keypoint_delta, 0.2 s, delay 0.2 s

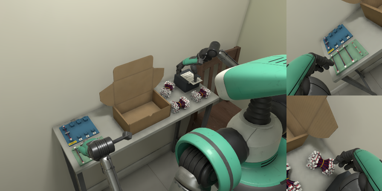R 250 748 1043, 0 100 0, -82 0 57, 88, tips 15 -5 124, 21 98 126, 4 99 125, -12 99 122, -28 99 105. L -157 775 532, 0 100 0, 56 0 -83, 96, tips 15 12 123, 21 -106 124, 4 -106 125, -13 -107 122, -28 -104 102. Base. Camera 1731, 1 65 76, 100 -2 0

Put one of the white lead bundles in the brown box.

R470558431451500496547499504t500525500i500483500m500487500r500488500l500490504 L500500500 B500500500
